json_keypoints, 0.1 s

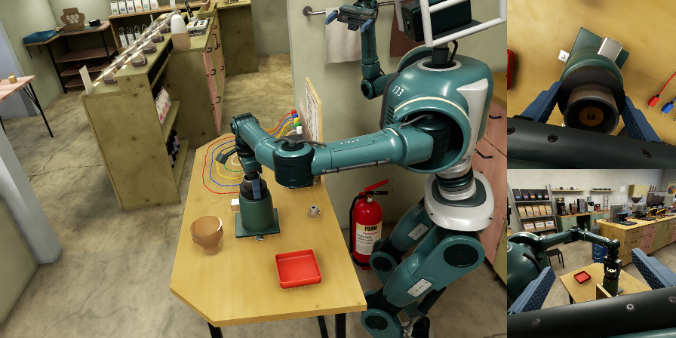R 306 -244 521, 19 98 -7, 96 -18 21, 110. L 517 182 144, 0 0 -100, 58 -81 0, 82. Base. Camera 87 1086 798, 36 -78 -51, -93 -35 -12
{"right": {"points": [283.0, -361.2, 528.9, 243.7, -232.4, 507.0, 368.8, -255.2, 534.0]}, "left": {"points": [517.0, 181.8, 263.6, 546.4, 140.4, 143.5, 486.9, 223.2, 143.7]}, "base": [0.0, 0.0, 0.000]}

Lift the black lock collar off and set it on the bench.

{"right": {"points": [282.5, -361.3, 529.0, 243.2, -232.5, 507.0, 368.3, -255.3, 534.2]}, "left": {"points": [517.0, 181.7, 266.4, 556.5, 158.3, 146.3, 476.9, 204.8, 146.5]}, "base": [-0.2, -0.1, 0.000]}
